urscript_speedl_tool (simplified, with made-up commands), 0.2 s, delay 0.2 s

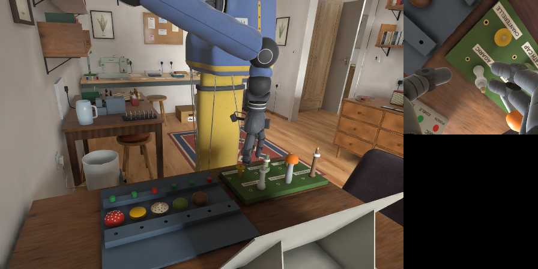R 187 388 776, 1 100 1, 44 -1 90, 56, tips 0 -40 165, 15 39 166, -15 39 167. Base. Camera 1293, 1 36 93, 100 -3 0

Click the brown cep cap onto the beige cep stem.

speedl(in_tool([0.152, -0.147, 0.063, 0.00, 0.00, 0.00]), a=5)
rq_move(161)
set_thumb([0.000, 0.000, 0.000])
set_index([0.000, 0.000, 0.000])
set_middle([0.000, 0.000, 0.000])
set_base([0.000, 0.000, 0.00])
